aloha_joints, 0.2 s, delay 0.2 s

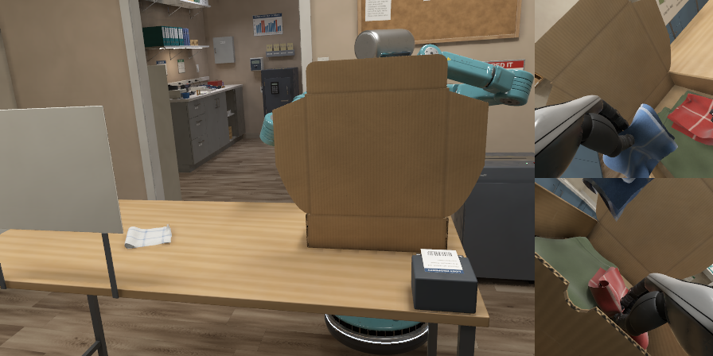R joints 92 23 -114 131 18 -98 116, 442 -65 42, 28 0 -96, 96 0 28, 0, tips 16 41 123, 21 56 125, 5 56 125. L joints 109 38 -70 116 74 -96 66, 489 117 293, 0 0 -100, -99 16 0, 0, tips 17 -42 123, 21 -57 125, 4 -57 125. Torso joints 258. Base. Camera 1847 25 536, -93 -25 -27, -24 97 -7
[1.907, 0.659, -1.224, 2.031, 1.284, -1.673, 1.149, 0.00, 0.017, -0.042, 0.123, 0.021, -0.057, 0.125, 0.004, -0.057, 0.125, 1.600, 0.405, -1.989, 2.279, 0.309, -1.713, 2.016, 0.00, 0.016, 0.041, 0.123, 0.021, 0.056, 0.125, 0.005, 0.056, 0.125, 0.258, 0.000, 0.000, 0.000]

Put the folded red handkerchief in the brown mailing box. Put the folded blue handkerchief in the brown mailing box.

[1.906, 0.659, -1.225, 2.031, 1.283, -1.672, 1.149, 0.00, 0.016, -0.050, 0.120, 0.021, -0.049, 0.122, 0.004, -0.054, 0.123, 1.620, 0.404, -1.990, 2.283, 0.327, -1.708, 2.021, 0.23, 0.015, 0.029, 0.125, 0.021, 0.064, 0.126, 0.004, 0.064, 0.125, 0.258, 0.000, 0.000, 0.000]
